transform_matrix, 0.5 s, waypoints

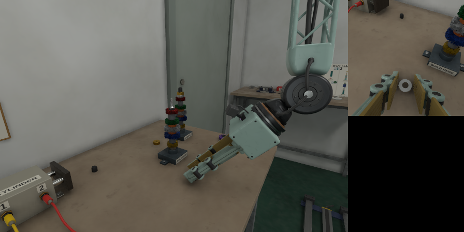R 498 -369 31, 67 23 -70, 32 -95 0, 35. Camera 266 49 351, 56 -77 -30, -81 -58 -2
matrix: 0.668 0.316 0.674 0.498 0.221 -0.949 0.226 -0.369 0.711 -0.002 -0.704 0.031; gripper: 0.035

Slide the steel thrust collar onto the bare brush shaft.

matrix: 0.672 0.309 0.673 0.497 0.222 -0.951 0.215 -0.370 0.707 0.005 -0.707 0.034; gripper: 0.001
